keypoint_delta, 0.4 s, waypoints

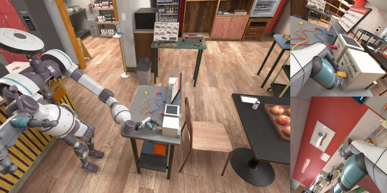R -346 351 233, 94 -3 -33, -33 -5 -94, 119, tips 21 -14 152, 30 130 154, 6 130 155. L 50 962 728, 81 56 -18, -20 -3 -98, 3, tips 20 -42 153, 24 -76 155, 9 -55 79. Base. Camera 1023, -4 65 76, 100 6 0

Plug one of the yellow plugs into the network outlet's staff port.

R500499500499502501500502501t500500500i500500500m500500500 L504500496501500504499500496t503481494i503518493m500500500 B500500500
